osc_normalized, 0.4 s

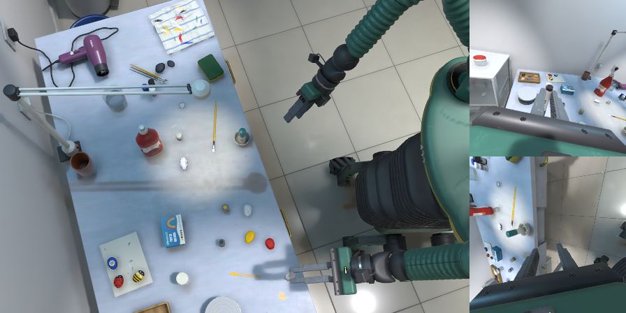R 540 -168 199, 46 30 -83, -70 -46 -55, 43. L 583 320 337, 93 4 -35, 5 -100 0, 14. Base. Camera 740 389 1573, -1 -30 -95, -100 2 0

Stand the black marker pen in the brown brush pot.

[0.001, 0.004, 0.000, 0.000, 0.000, 0.000, 0.21, 0.002, 0.006, -0.003, 0.000, 0.000, 0.000, 0.83, 0.609, 0.015, -0.256]
